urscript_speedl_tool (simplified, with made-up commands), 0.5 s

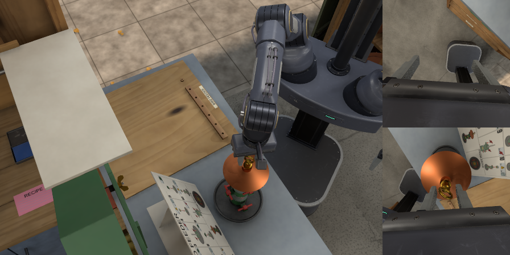R 166 991 500, 0 100 -1, -99 0 -15, 39. L 577 1004 455, 0 100 0, -85 0 53, 110. Base. Camera 1306, 0 85 52, 100 0 0

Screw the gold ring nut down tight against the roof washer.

right: speedl(in_tool([0.000, -0.001, -0.001, 0.00, 0.00, 0.84]), a=5)
right: rq_move(255)
left: speedl(in_tool([0.000, 0.000, 0.000, 0.00, 0.00, 0.00]), a=5)
left: rq_move(0)
set_base([0.000, 0.000, 0.000])
